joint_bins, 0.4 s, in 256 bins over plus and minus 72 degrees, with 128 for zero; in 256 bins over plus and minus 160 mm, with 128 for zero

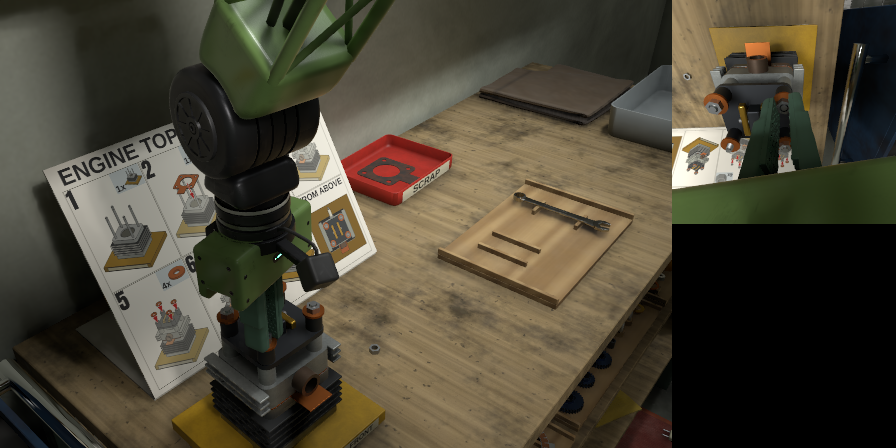R joints -16 10 132 0 37 163, 529 137 171, 0 0 -100, -55 84 0, 12. Torso joints 559. Base. Camera 66 285 614, 76 -37 -54, -44 -90 -1

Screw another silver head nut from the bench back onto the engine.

128 128 128 128 128 131 54 128 128 128 128
